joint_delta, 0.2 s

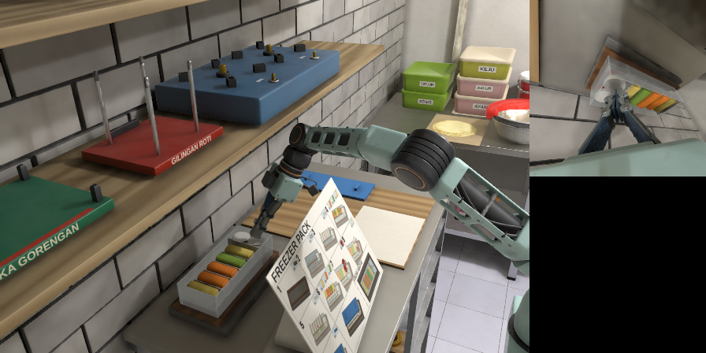R joints -16 48 -47 72 66 69 95, 718 -5 127, 36 35 -87, -71 71 -1, 0. Torso joints 340. Base. Camera 168 881 825, 45 -77 -46, -87 -48 -5

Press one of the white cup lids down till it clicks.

R502499499495497505504540 B500500500
